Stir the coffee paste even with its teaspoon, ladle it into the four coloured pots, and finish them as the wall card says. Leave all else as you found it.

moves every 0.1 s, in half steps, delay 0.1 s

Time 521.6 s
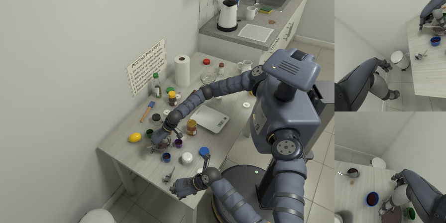C547 R475770433500600500409500459060t515494624i515596626m506544574r491540566l479539559e543735507 L504748360500600501599500486066t515494625i524412626m507413625r490460566l479460559e576700290

R603514456501480498500t500506500i500495497e522522511
R603516456500480497500i500492488e521524505
R602514455498480499500t500500497i501488482
R602516458500480500500t500505493i501490486
R603514456500480500500t501511484i501490493
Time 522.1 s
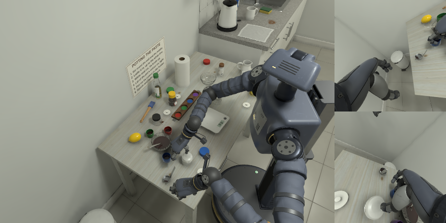C547 R503774421499600500418500443041t515505624i516579611m506544574r491540566l479539559e549741510 L504748360501600500599500486066t515494625i524412626m507413625r490460566l479460559e576700290

R598516457501482498500t501510484i501490498
R592518458500482497500t501510489i501495499
R575524468498484499500t501510496i501496500
R556526477500488500500t500505499i500498500
R531524488t500503499i501493498m500500499r499500499l500500499e508508496
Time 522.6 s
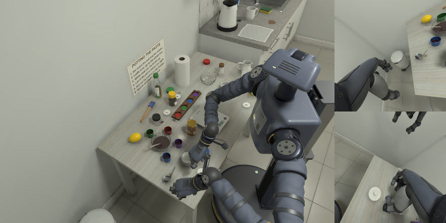C547 R526779411500600500428500431019t517522607i517568607m506544574r491540566l479539559e555749506 L504748360500600501599500486066t515494625i524412626m507413625r490460566l479460559e576700290

R512520494t500501500i500499500m500500501r500500501l500500501
R503514500t501503500i500501501m500500501r500500501l500500501
Rt500505499i500497499m500500499r500500499l500500499
Rt500499500i500501500m500500499r500500499l500500499
Rt500500501m500500501r500500501l501500500
